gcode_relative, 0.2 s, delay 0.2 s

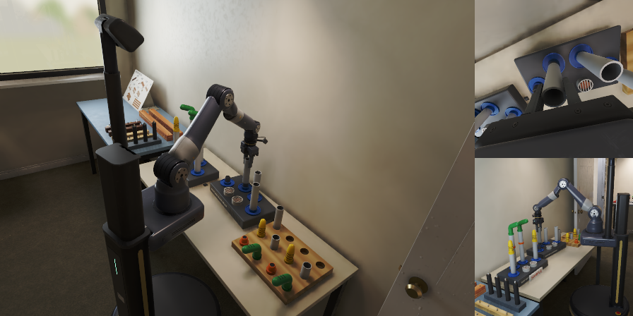R 593 -1 230, -1 0 -100, -34 -94 0, 37. Base. Camera -616 -822 1085, 70 52 -49, 63 -77 8

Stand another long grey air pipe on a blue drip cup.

G91 G1 X0.6 Y-0.2 Z-10.0 A-0.2 B-0.2 C0.0 S27.0
